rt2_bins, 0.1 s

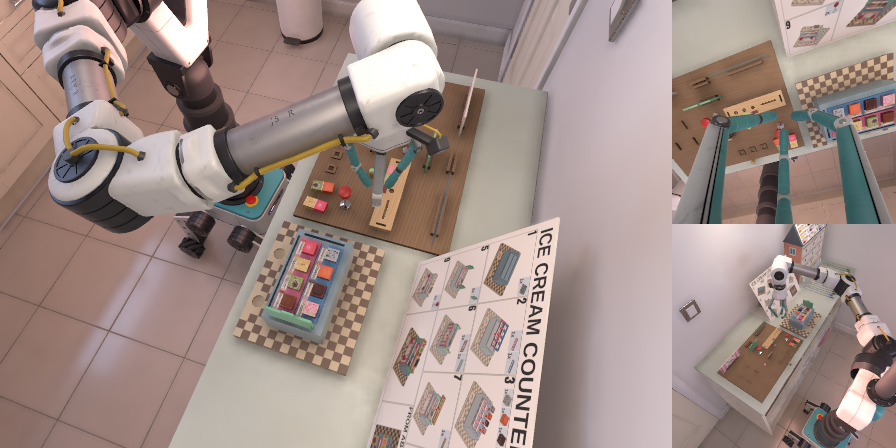R 587 -240 1025, 0 2 -100, -69 -72 -1, 24, tips 0 -19 200, 16 9 200, -16 9 200. Base. Camera 695 -618 1615, -22 43 -88, 92 39 -4

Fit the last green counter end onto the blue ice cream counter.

0 132 145 126 128 129 112 220 128 128 128 128 128 128 128 128 128 128 128 128
